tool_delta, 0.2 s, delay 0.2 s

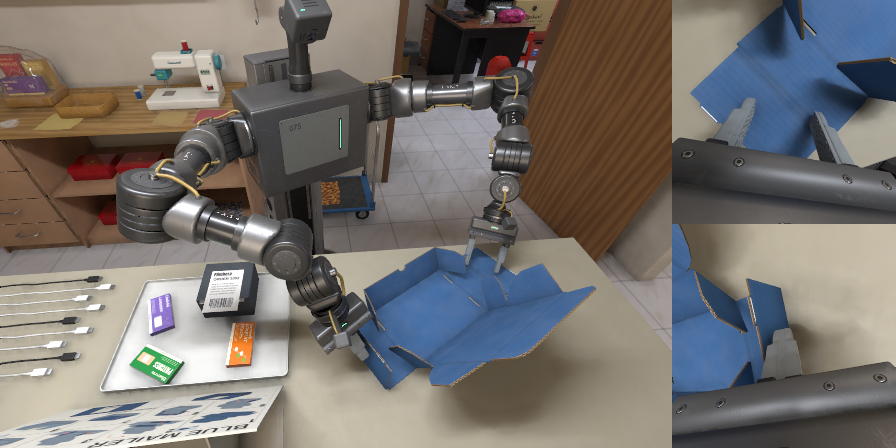R 47 648 314, 44 87 -21, -79 28 -54, 0. L 391 686 580, -19 85 -49, -93 0 36, 66. Base. Camera 1544, -1 68 73, 100 1 0

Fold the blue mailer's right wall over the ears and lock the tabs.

R496508514525500511500 L496500509500499500500 B500500500
